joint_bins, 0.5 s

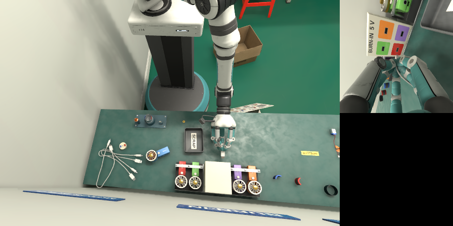R joints -48 68 102 -134 61 32, 593 360 861, 93 8 -37, -34 61 -72, 1, tips 0 -8 146, 10 -3 146, 6 7 146, -5 7 144, -8 -2 146. Torso joints 783. Base. Camera 775 255 1681, -36 -18 -92, -16 98 -13

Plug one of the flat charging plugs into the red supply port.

134 132 121 123 126 119 0 128 128 128 128 128 128 128 128 128 128 128 128 128 128 128 128 128 128 128
